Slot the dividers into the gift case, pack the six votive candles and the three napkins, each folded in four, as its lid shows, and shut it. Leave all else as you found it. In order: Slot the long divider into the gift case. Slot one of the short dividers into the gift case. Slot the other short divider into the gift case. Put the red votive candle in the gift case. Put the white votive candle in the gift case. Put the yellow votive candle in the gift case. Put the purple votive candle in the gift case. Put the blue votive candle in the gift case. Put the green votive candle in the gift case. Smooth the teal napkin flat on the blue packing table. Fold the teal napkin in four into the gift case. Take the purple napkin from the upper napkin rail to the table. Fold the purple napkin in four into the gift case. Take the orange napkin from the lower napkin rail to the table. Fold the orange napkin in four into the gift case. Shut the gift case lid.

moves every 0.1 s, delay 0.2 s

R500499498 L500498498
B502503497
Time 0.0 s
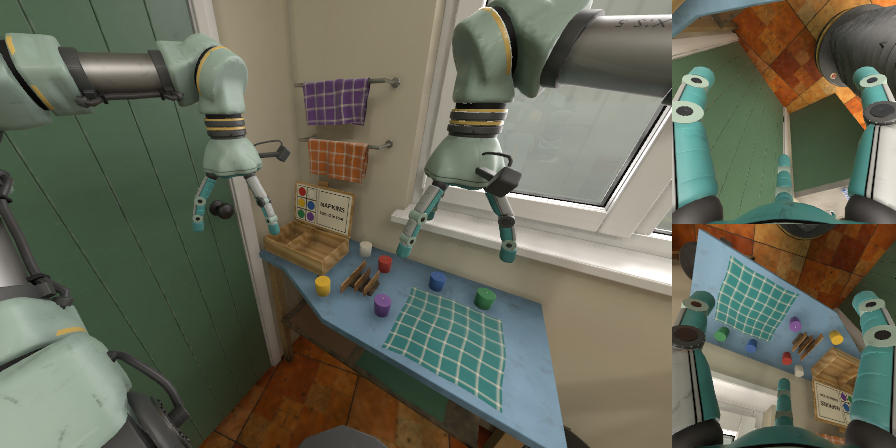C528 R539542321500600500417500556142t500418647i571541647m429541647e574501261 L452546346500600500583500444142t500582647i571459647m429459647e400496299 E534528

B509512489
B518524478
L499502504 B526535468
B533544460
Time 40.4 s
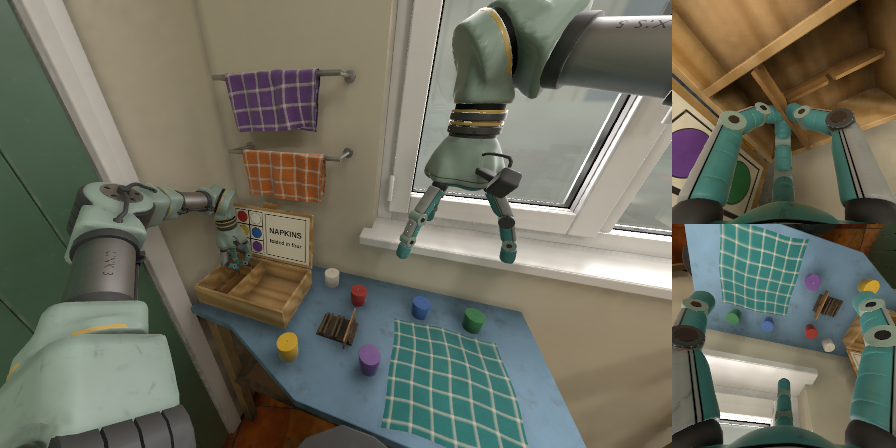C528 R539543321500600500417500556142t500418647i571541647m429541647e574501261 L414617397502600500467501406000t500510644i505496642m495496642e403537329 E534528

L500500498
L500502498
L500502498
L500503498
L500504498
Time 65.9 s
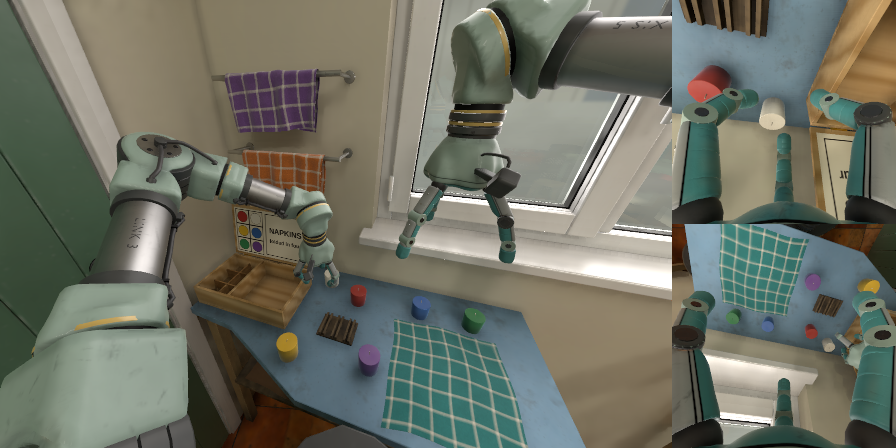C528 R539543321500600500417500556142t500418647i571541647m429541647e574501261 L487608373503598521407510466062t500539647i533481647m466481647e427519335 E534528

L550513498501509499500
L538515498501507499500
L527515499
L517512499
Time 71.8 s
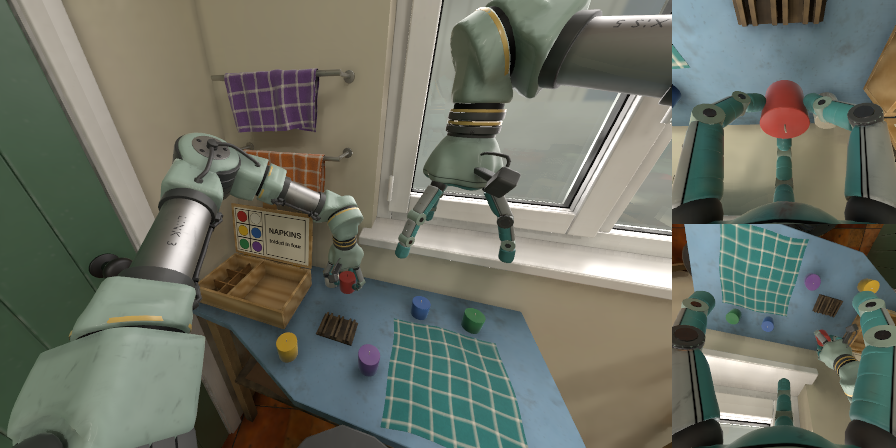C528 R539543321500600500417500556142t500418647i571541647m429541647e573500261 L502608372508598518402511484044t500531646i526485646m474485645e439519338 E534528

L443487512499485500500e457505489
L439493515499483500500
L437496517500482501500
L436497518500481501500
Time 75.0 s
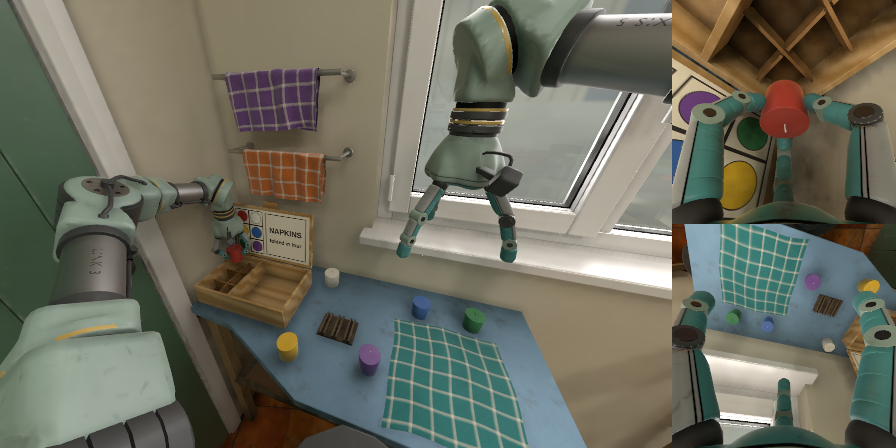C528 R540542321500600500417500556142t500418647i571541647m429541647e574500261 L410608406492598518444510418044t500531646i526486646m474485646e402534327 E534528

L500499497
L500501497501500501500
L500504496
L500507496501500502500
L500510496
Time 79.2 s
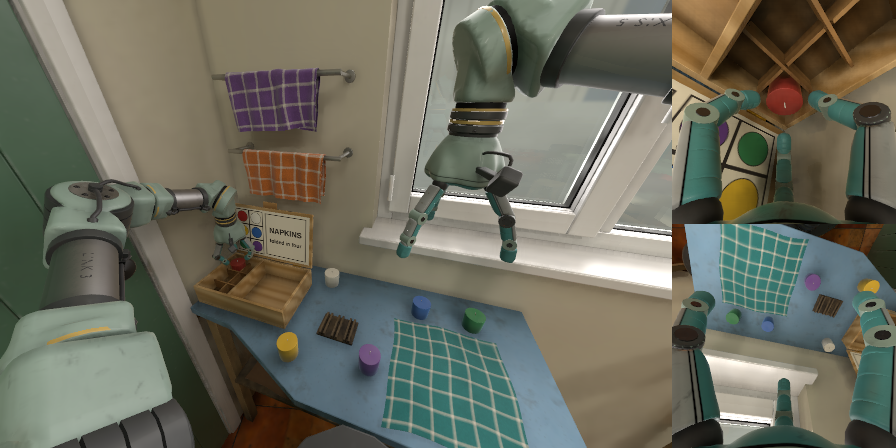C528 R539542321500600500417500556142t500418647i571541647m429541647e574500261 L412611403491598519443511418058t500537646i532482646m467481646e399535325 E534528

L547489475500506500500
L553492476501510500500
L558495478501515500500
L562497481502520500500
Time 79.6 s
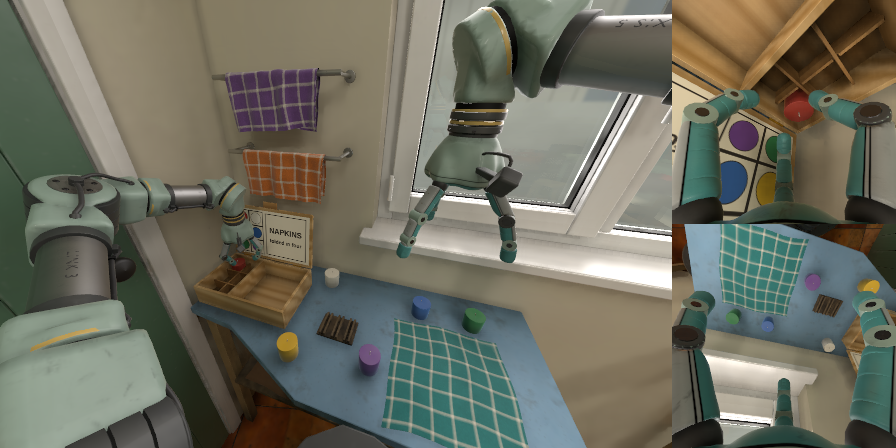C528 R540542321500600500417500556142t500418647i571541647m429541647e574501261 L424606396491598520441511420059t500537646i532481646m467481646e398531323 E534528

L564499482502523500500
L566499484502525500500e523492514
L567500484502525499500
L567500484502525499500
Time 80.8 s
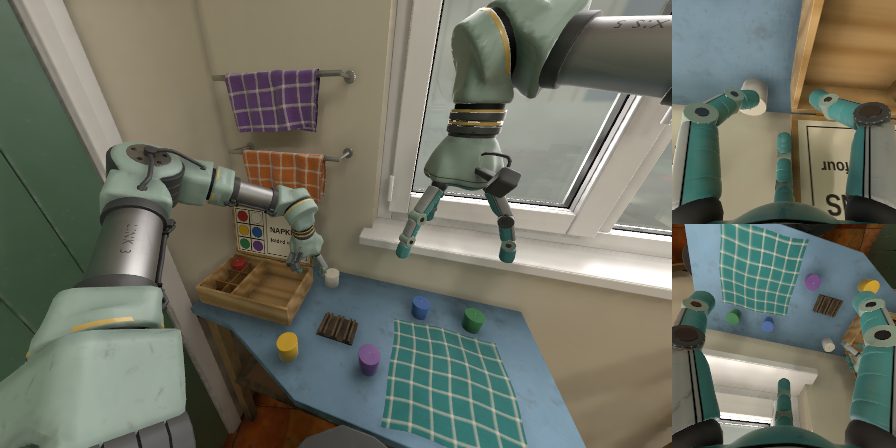C528 R539543321500600500417500556142t500418647i571541647m429541647e574501261 L482609385507596526405514474060t500538647i532481646m467481647e425523336 E534528

L524517513500501499500m500501500
L517515510
L510511507
L505508504
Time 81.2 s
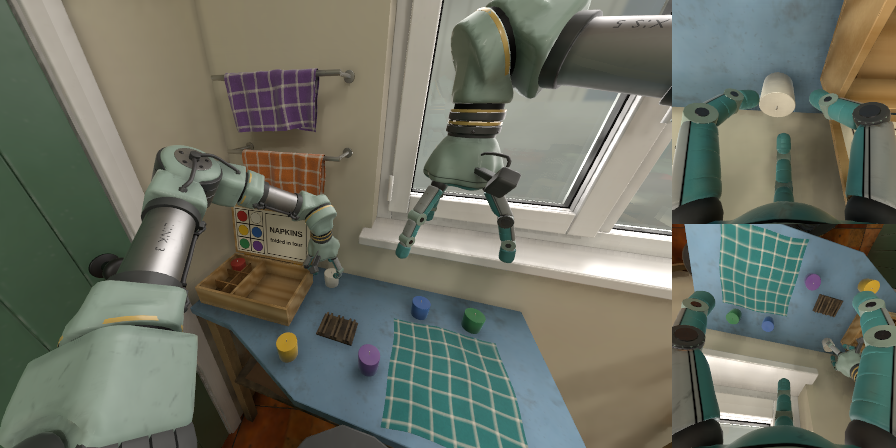C528 R539543321500600500417500556142t500418647i571541647m429541647e573500261 L491615390507596526404514476060t500538647i532481646m467481647e435526340 E534528

hold
L501501500
hold
hold
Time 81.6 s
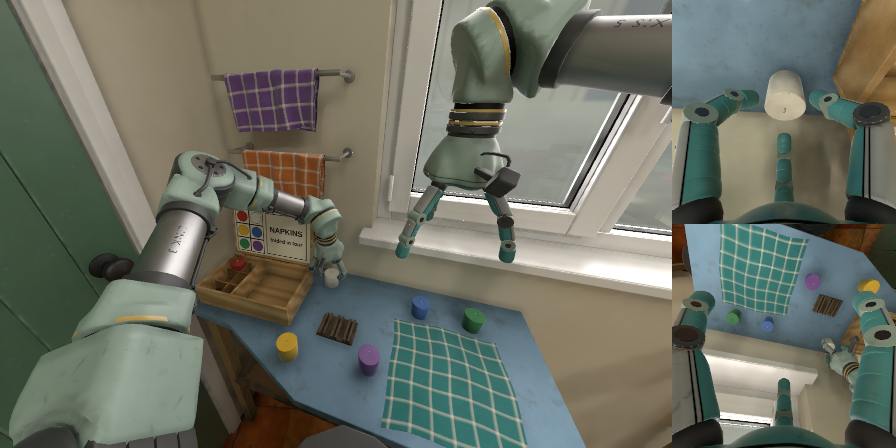C528 R539543321500600500417500556142t500418647i571541647m429541647e573500261 L493618391508596526404514476060t500538647i532481646m467481647e437528341 E534528

hold
hold
hold
L500498499
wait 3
L500501500
L500503501
L500507502501500501500
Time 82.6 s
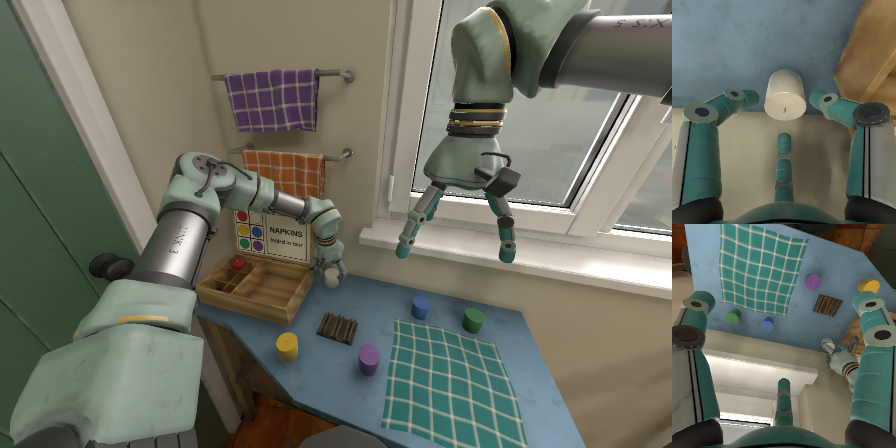C528 R539543321500600500417500556142t500418647i571541647m429541647e574500261 L493618392508596526404514476060t500538647i532481646m467481647e437528341 E534528

L501510502
L501513501
L501514500
L500511499
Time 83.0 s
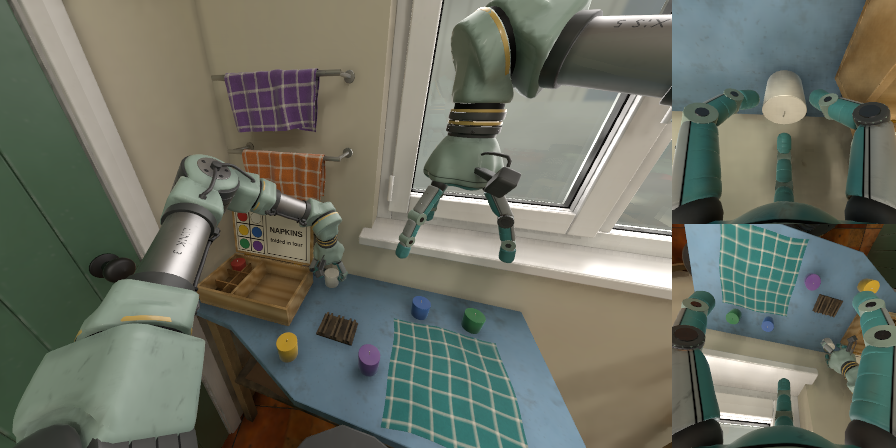C528 R539543321500600500417500556142t500418647i571541647m429541647e574500261 L493621393507596527404514476060t500538647i532481646m467481647e438529341 E534528

L500509499
hold
hold
hold
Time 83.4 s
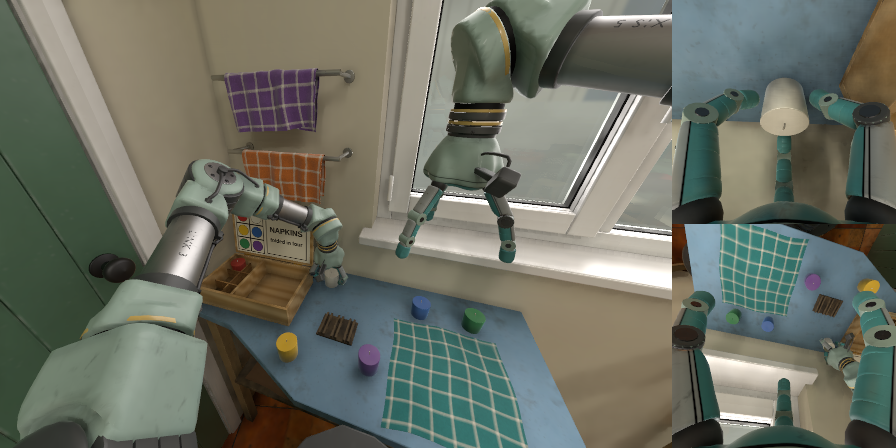C528 R539543321500600500417500556142t500418647i571541647m429541647e573500261 L493625393507596527404514476060t500538647i532481646m467481647e439531342 E534528

hold
Lt500497499i498501500m503502499
Lt500493499i493504499m508504498
Lt500497499i498501499m503501499
Lt500494499i493504498m507504498
Lt500500501i500500501m500500501
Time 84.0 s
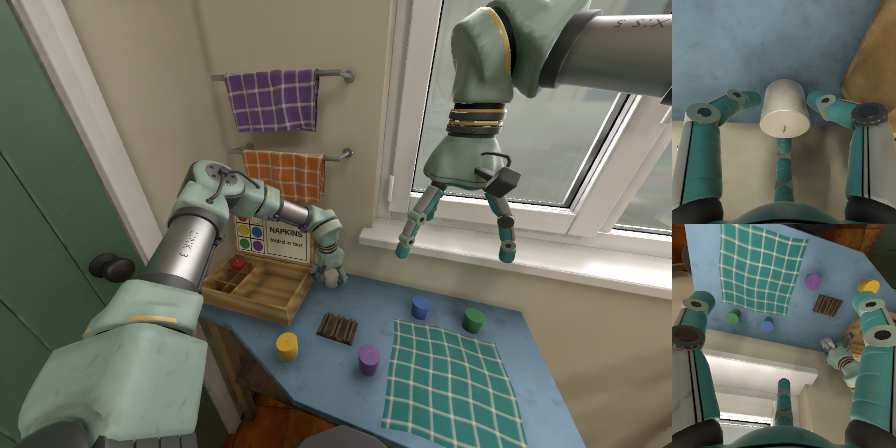C528 R539543321500600500417500556142t500418647i571541647m429541647e573500261 L494625393507596527404514476051t500534646i529483646m471484646e439532343 E534528

Lt500496499i495503499m505503499
Lt500492498i490506497m510506497
Lt500491497i489506496m511506496
Lt500491497i489506496m511506496
hold
Li489507496
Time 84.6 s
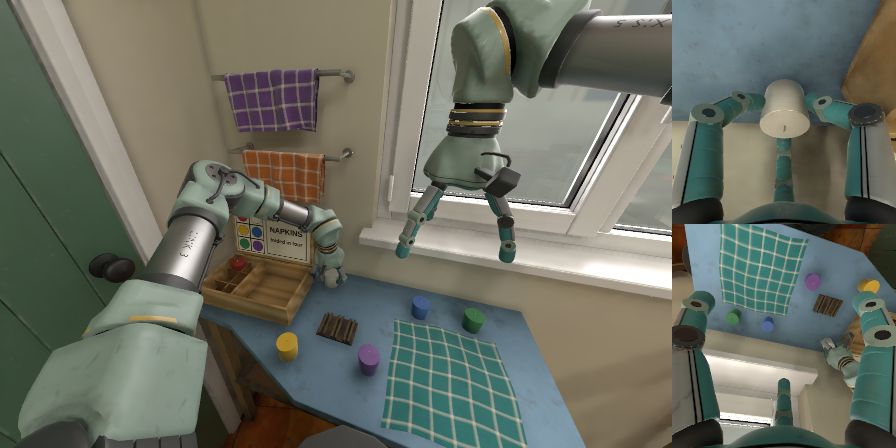C528 R539543321500600500417500556142t500418647i571541647m429541647e573500261 L494625393507596527404514476045t500532646i526485645m474485645e439532343 E534528

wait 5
L500497498
L500495497
L499491495
L499486493
L498480490e492493496
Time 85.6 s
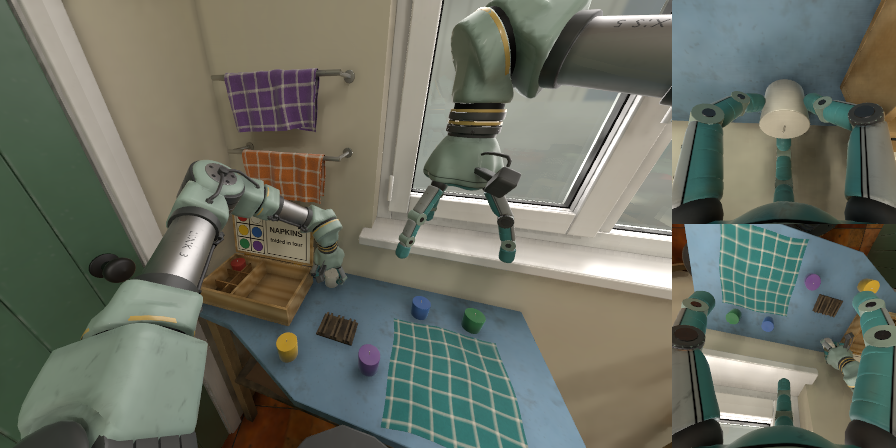C528 R539543321500600500417500556142t500418647i571541647m429541647e573500261 L493625393507596527404514476045t500531646i526485645m474485645e439531342 E534528

L496474487
L493468483
L490463480
L486461478500501500500
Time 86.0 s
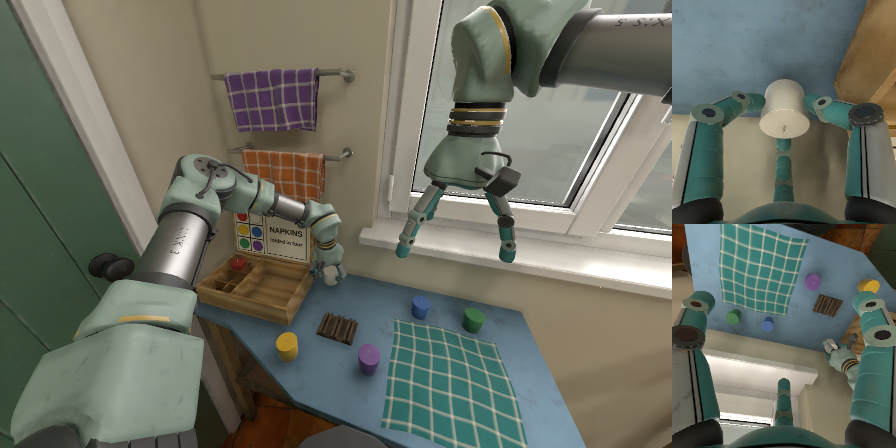C528 R539542321500600500417500556142t500418647i571541647m429541647e573500261 L492618390507596527404514476045t500531646i526485645m474485645e435527340 E534528

L481462478500503500500
L473468483500507500500
L466475489499512501500
L457484496499517501500
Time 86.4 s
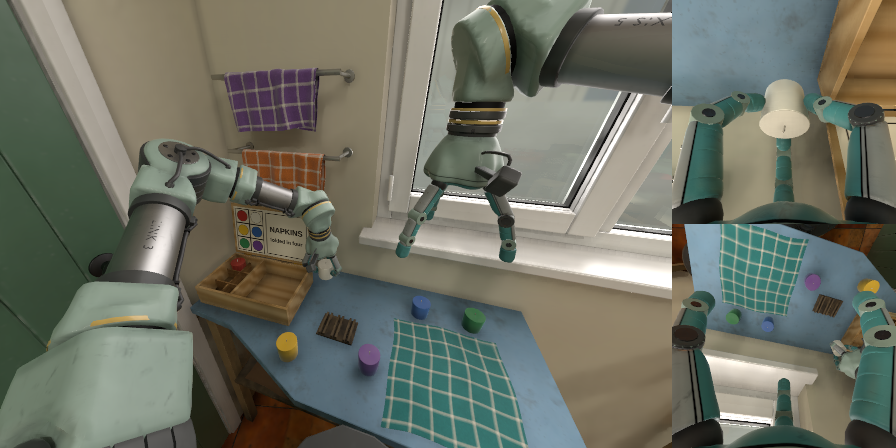C528 R539542321500600500417500556142t500418647i571541647m429541647e573500261 L487607384508596527403514479045t500531646i526485645m474485645e426521335 E534528

L451490502499521501500
L446495506499523500500
L444497508499524500500
L443498509499524500500
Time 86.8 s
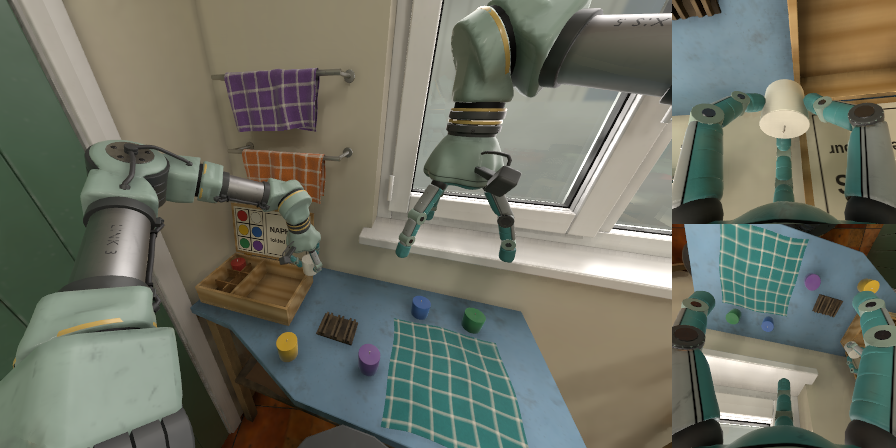C528 R539542321500600500417500556142t500418647i571541647m429541647e573500261 L475603384512596525401513495045t500531646i526485645m474485645e416521331 E534528

L443498509499525501500e465524485
L443498509499525501500e469525486
L444499509499525501500
L444499509499525501500
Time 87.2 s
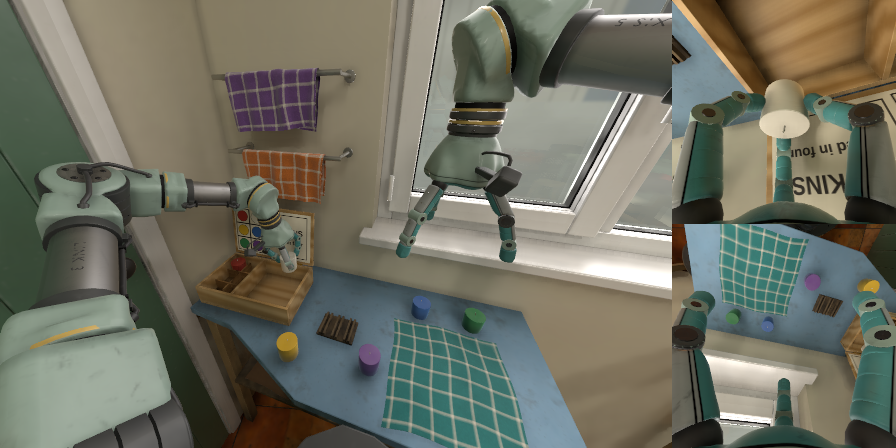C528 R539542321500600500417500556142t500418647i571541647m429541647e574500261 L456603387518597519404514524045t500531646i526485645m474485645e399530324 E534528

L446499510500524501500
L449501511500521501500
L454502514500517500500
L461506517500512501500m509507497
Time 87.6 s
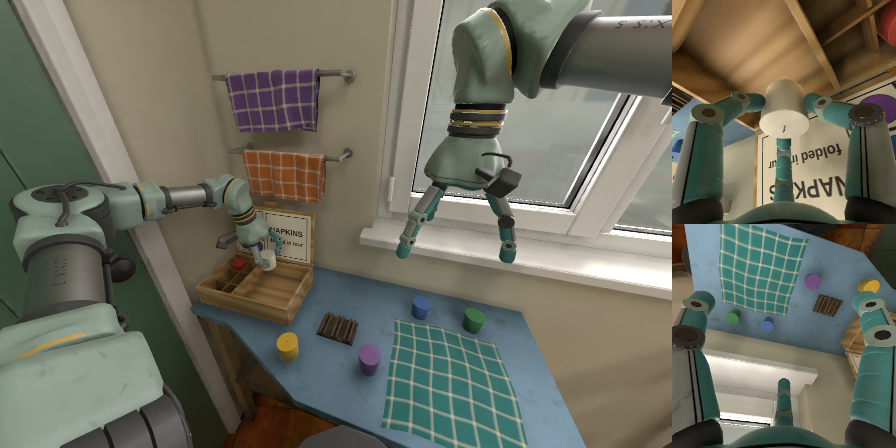C528 R539543321500600500417500556142t500418647i571541647m429541647e574501261 L439603391522597513413514547045t500531646i526485645m474485645e393536321 E534528

L467508520
L474509520500504501500
L479508518
L485506514
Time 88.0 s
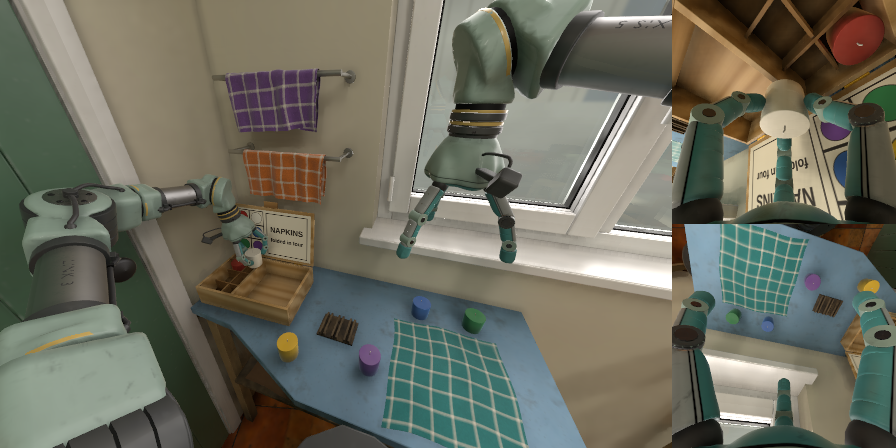C528 R540543321500600500417500556142t500418647i571541647m429541647e574501261 L428606397523597510418514556045t500532646i526485645m474486645e396537323 E534528

L490503510
L494501505501500500500
hold
L499498499
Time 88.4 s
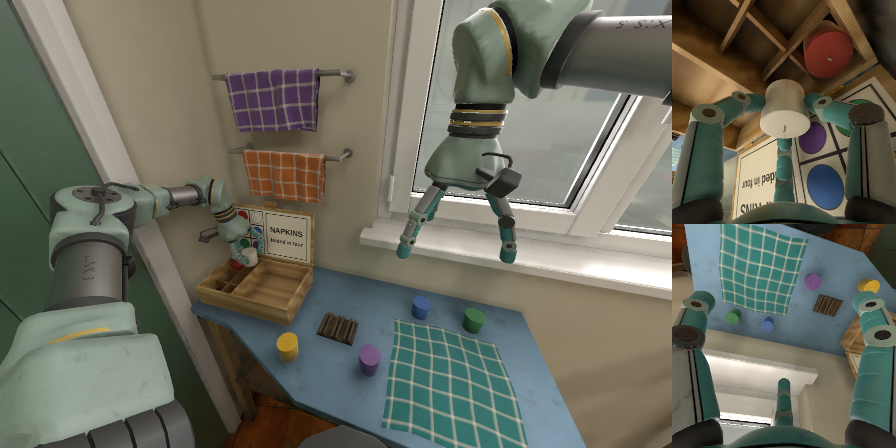C528 R540543321500600500417500556142t500418647i571541647m429541647e574501261 L424608401523597509419514556045t500532646i526485645m474486645e399538326 E534528

hold
Lm511505497
hold
hold
hold
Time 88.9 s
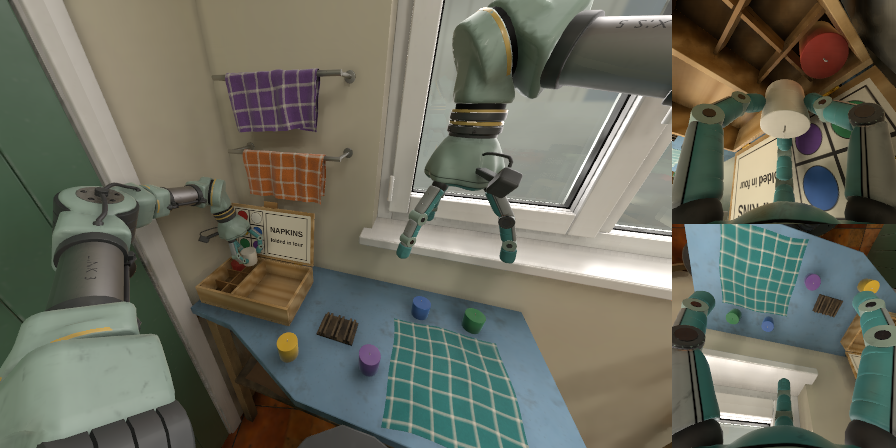C528 R540543321500600500417500556142t500418647i571541647m429541647e574501261 L423609401523597510419514557045t500532646i526485645m474486645e400538326 E534528

hold
L501497497
hold
hold
L500498497
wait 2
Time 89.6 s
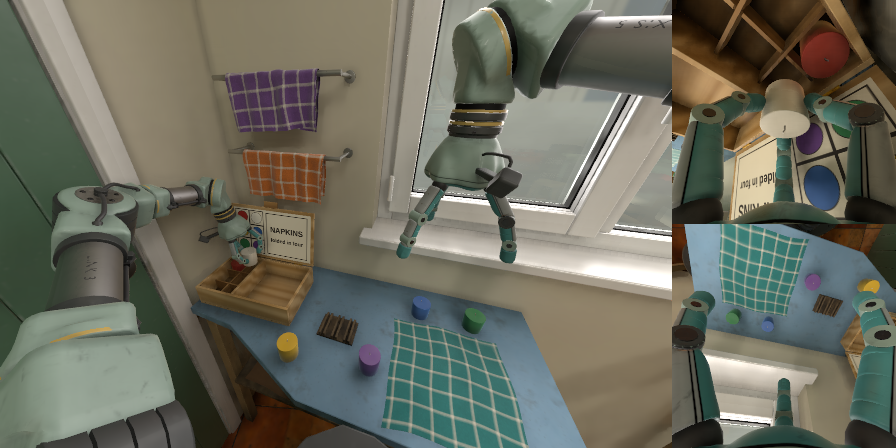C528 R540543321500600500417500556142t500418647i571541647m429541647e574501261 L423609401523597510419514557045t500532646i526485645m474485646e399538326 E534528

Lm510506496
hold
L501498499
L502500500501500499500
L503502500501500498500
L503505500
L502508499501500499500
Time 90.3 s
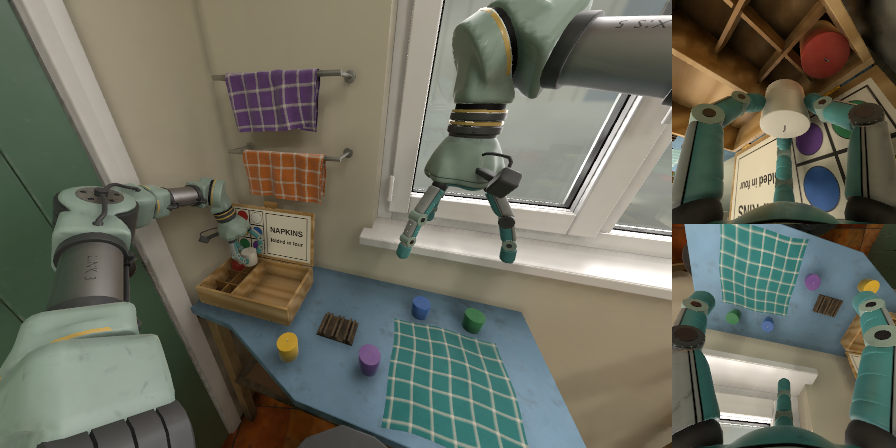C528 R540543321500600500417500556142t500418647i571541647m429541647e574501261 L424609402524597510419514557045t500532646i526485645m474485646e399538326 E534528

L501510498
L500511498
L500510498
L500508498
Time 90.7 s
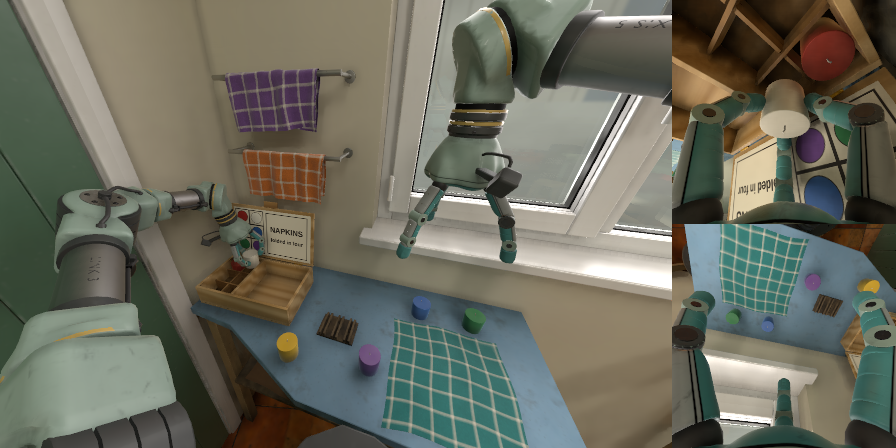C528 R540543321500600500417500556142t500418647i571541647m429541647e574501261 L424612402525596511419514557045t500532646i526485645m474485646e399539327 E534528

L500506498
L500505498
L500504497
hold
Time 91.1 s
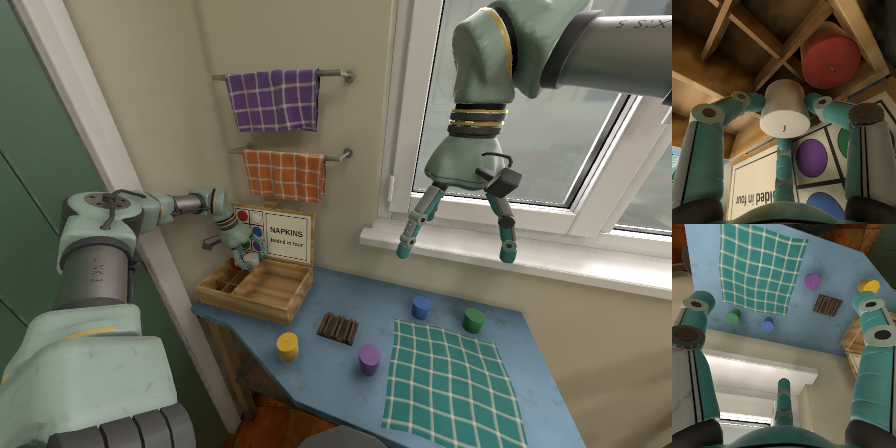C528 R540543321500600500417500556142t500418647i571541647m429541647e574501261 L424616402525596511419514557045t500532646i526485645m474485646e400541327 E534528

L501501497
hold
hold
L500498498
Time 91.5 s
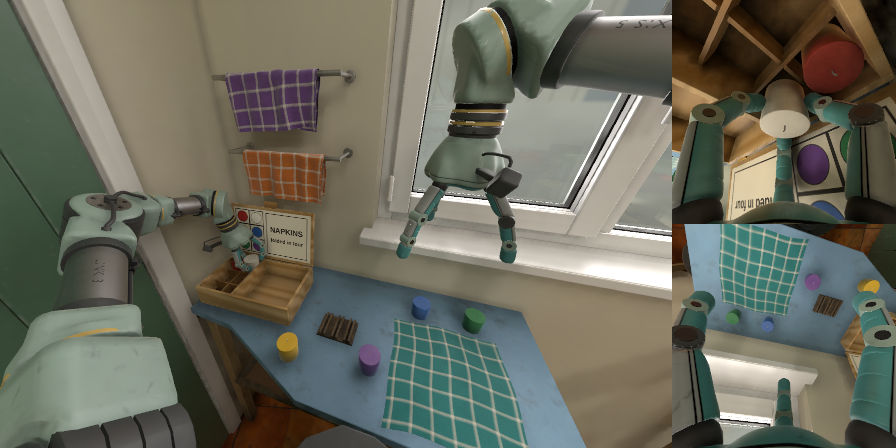C528 R540543321500600500417500556142t500418647i571541647m429541647e574501261 L424617402525596511419514557045t500532646i526485645m474486645e400541327 E534528

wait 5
Lt500496499i494504498m505503498
Lt500501500i499500500m501500500
Lt500501500i501499500m499499500
Lt500502500i502499500m498499500
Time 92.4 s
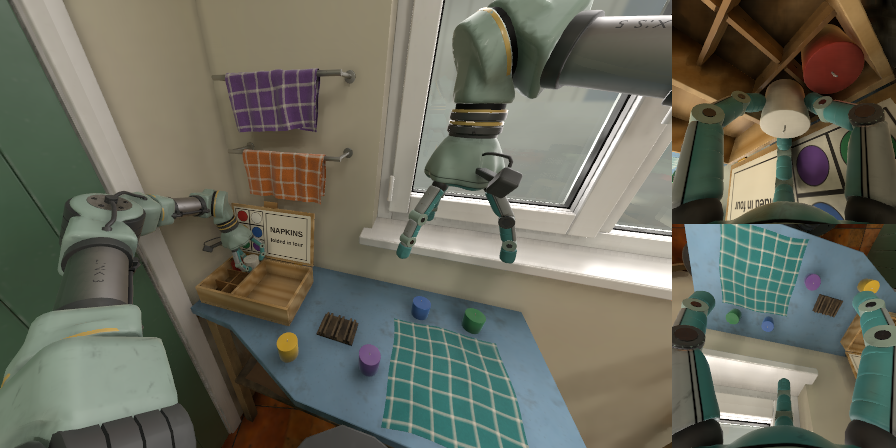C528 R540543321500600500417500556142t500418647i571541647m429541647e574501261 L424617402525596511419514557045t500532646i526485646m474486645e400541327 E534528

hold
hold
Li501499500m497498501
hold
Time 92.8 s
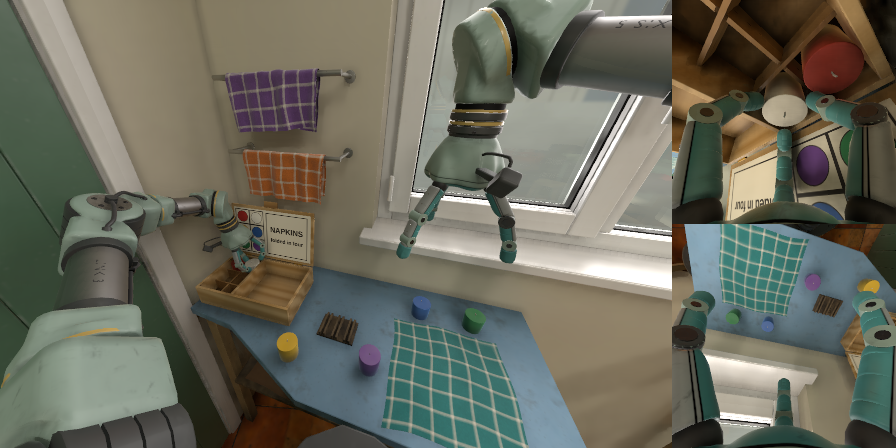C528 R540543321500600500417500556142t500418647i571541647m429541647e574501261 L424617402525596511419514557049t500535646i528484646m473485645e400541327 E534528

hold
Lm497497501
hold
Lm496497501
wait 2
L501496498m495497501
L501494497
L500491496m495496501
L498488495t500501500i502499500m498498500
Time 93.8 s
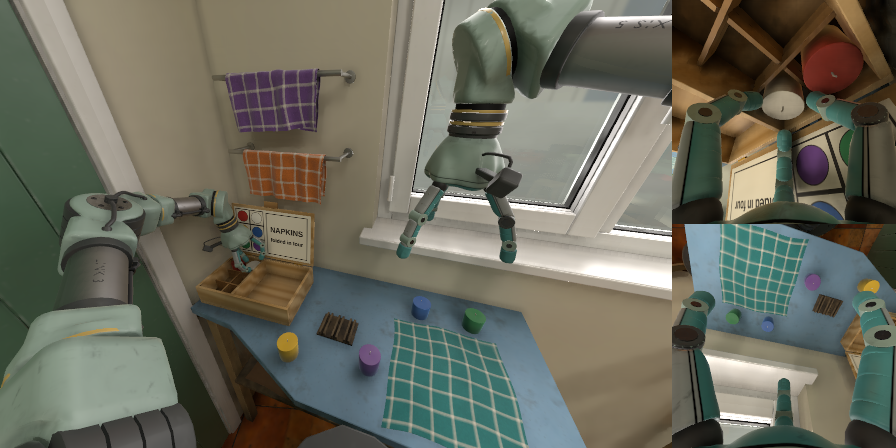C528 R540543321500600500417500556142t500418647i571541647m429541647e574501261 L424616402525596511419514557053t500535646i529484646m470483646e400541327 E534528

L497484494m500499500
L499482491t500502500i503498500
L504482484500499501500e488498489
L509484476499498502500
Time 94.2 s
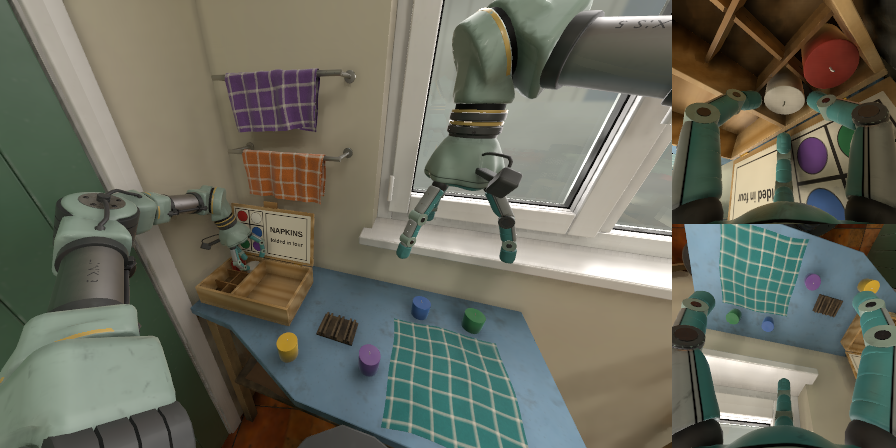C528 R539543321500600500417500556142t500418647i571541647m429541647e574501261 L423613401525596511419514557057t500536646i531482646m468481646e398540326 E534528

L517487465498498504500
L523490456498497505500t500501501i501499501m499500501
L530492448498497506500
L533494443498496506500m499500500e479514481
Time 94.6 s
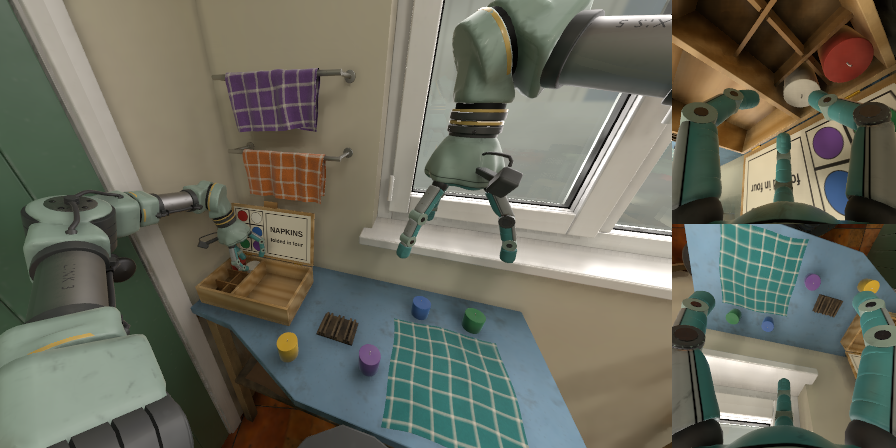C528 R540542321500600500417500556142t500418647i571541647m429541647e574501261 L427609392521597510417512555059t500537646i533481646m468481647e392540320 E534528

L535495440498496507500e484517486
L535496439498496507500t500501500
L535496439497496507500
L535496439497496506500
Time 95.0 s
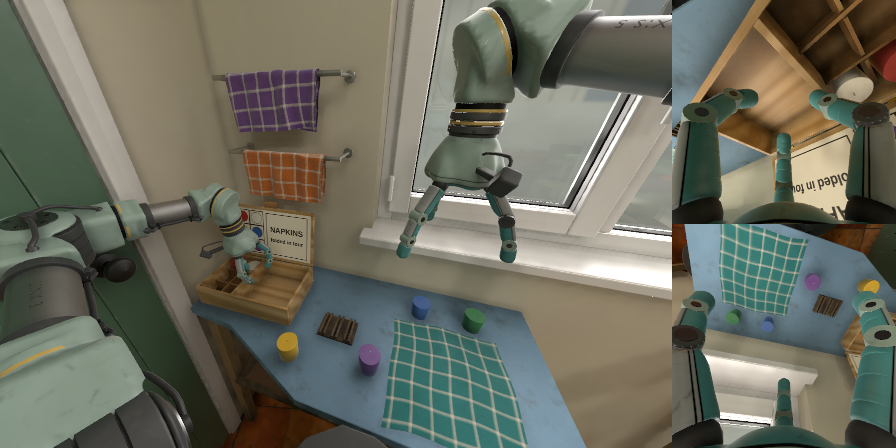C528 R540542321500600500417500556142t500418647i571541647m429541647e574501261 L438608375514599509414507551060t500538647i533481647m467481647e385545315 E534528

L535496439497496506500
L534497440497496506500
L534499442497496506500
L532501446497497505500
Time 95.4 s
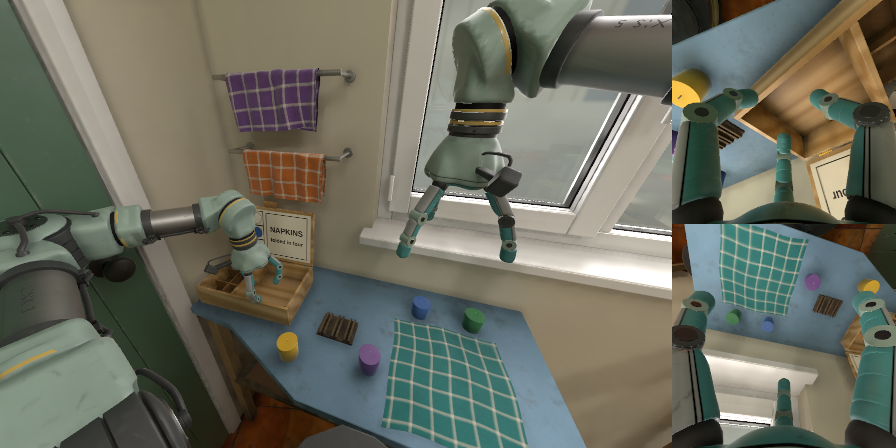C528 R540542321500600500417500556142t500418647i571541647m429541647e574501261 L448607357507600507412502547061t500539647i533481647m467481647e386543314 E534528

L531504452498498504500
L529508458498498503500
L527511465
L525514470
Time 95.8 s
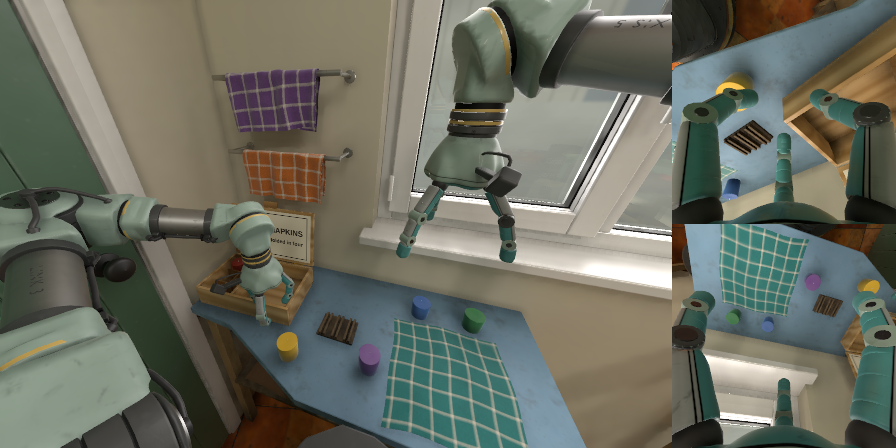C528 R539542321500600500417500556142t500418647i571541647m429541647e574501261 L458608342501600506410498544061t500539647i533481647m467481647e392533319 E534528

L522514475
L518513479
L514510484
L510507489
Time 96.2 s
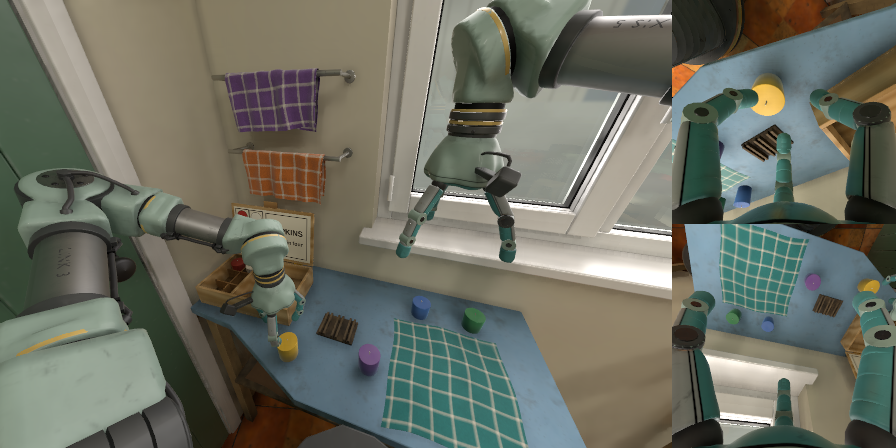C528 R539542321500600500417500556142t500418647i571541647m429541647e574501261 L465613334500600505410498543061t500539647i533481647m467481647e400529324 E534528

L506504493
hold
hold
hold
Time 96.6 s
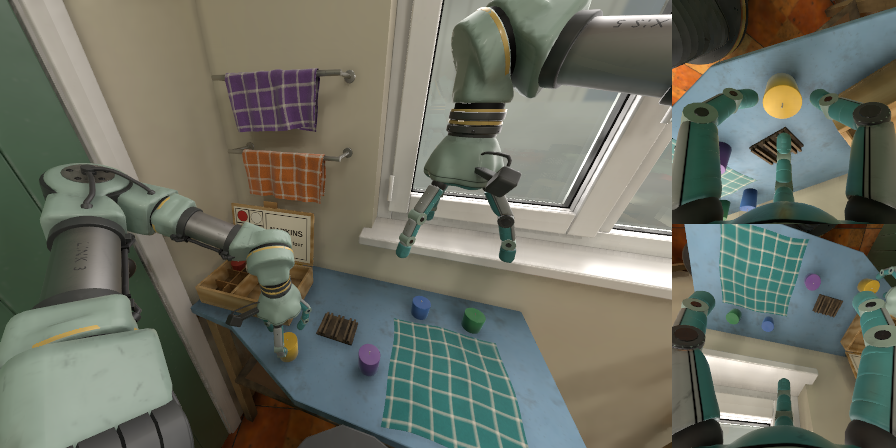C528 R539542321500600500417500556142t500418647i571541647m429541647e574500261 L467615331500600505410498543061t500539647i533481647m467481647e403529326 E534528

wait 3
L500499500
hold
L500499500
hold
hold
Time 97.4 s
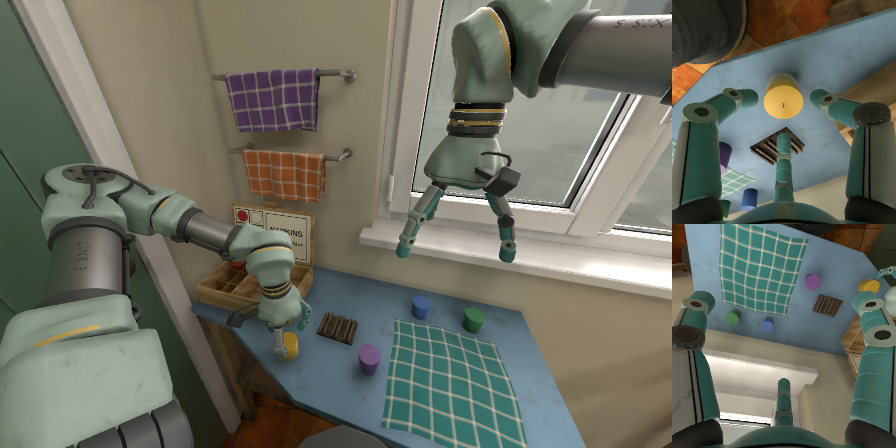C528 R539542321500600500417500556142t500418647i571541647m429541647e574501261 L467615331500600505410498544061t500539647i533481647m467481647e403529326 E534528

L500500499
L501502498
L501505498501501500500
L501508498
L501510498
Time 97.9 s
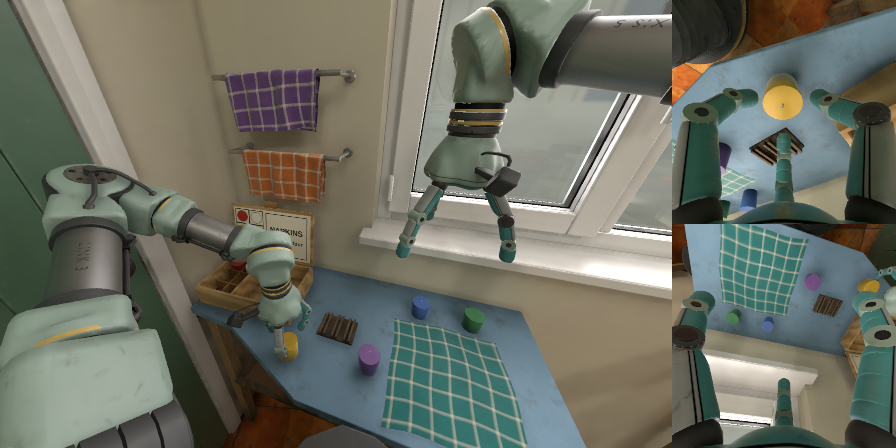C528 R539542321500600500417500556142t500418647i571541647m429541647e574501261 L467616331500600505410498544061t500539647i533481647m467481647e403529327 E534528

L501511498
L500511498
L500511499
L500509499
